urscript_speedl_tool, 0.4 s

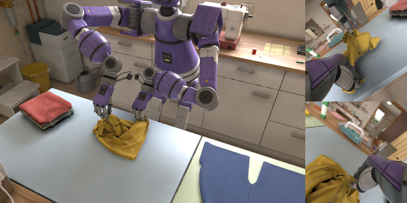R -200 736 856, 0 100 0, -44 -1 -90, 0, tips 20 37 125, 21 54 127, 5 49 125, -12 47 122. L -68 831 949, -3 100 -5, 44 6 89, 0, tips 15 -36 125, 21 -50 126, 2 -49 125, -12 -47 122. Base. Camera 850, 0 61 79, 100 0 0

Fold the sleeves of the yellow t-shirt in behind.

speedl(in_tool([0.000, 0.000, 0.000, 0.00, 0.00, 0.00]), a=5) # right
rq_move(255) # right
set_thumb([0.000, 0.000, 0.000]) # right
set_index([0.000, 0.000, 0.000]) # right
set_middle([0.000, 0.000, 0.000]) # right
set_ring([0.000, 0.000, 0.000]) # right
speedl(in_tool([-0.010, -0.009, -0.070, -0.01, 0.02, 0.20]), a=5) # left
rq_move(255) # left
set_thumb([0.000, 0.000, 0.000]) # left
set_index([0.000, 0.000, 0.000]) # left
set_middle([0.000, 0.000, 0.000]) # left
set_ring([0.000, 0.000, 0.000]) # left
set_base([0.000, 0.000, 0.000])
